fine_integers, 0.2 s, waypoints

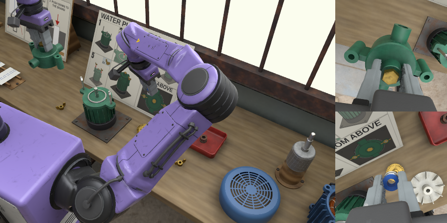R 493 -113 190, 23 -9 -97, -38 -93 0, 22. L 436 252 270, 0 0 -100, 0 -100 0, 31. Base. Camera -149 -490 863, 62 30 -72, 46 -89 2
49326,-11314,19035,30149,-5949,3760,2230,43553,25201,26975,-31400,-24,4,3124,0,0,0

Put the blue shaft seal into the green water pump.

46560,-3741,21035,30772,-3671,3780,0,43456,25173,27118,-31416,-8,-10,2118,3,1,1
